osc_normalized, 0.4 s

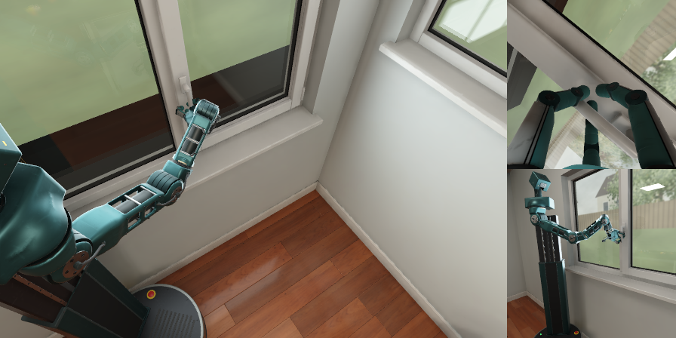R 114 650 1260, -67 66 -34, -31 17 94, 14, tips 0 -12 152, 14 8 152, -16 9 151. Camera 514 -181 2115, -9 58 -81, 98 20 3

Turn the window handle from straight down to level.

[0.138, 0.118, 0.039, 0.301, -0.322, 0.011, 1.00, 0.000, -0.009, 0.012, 0.000, 0.000, 0.000, -0.031, 0.013, 0.025]
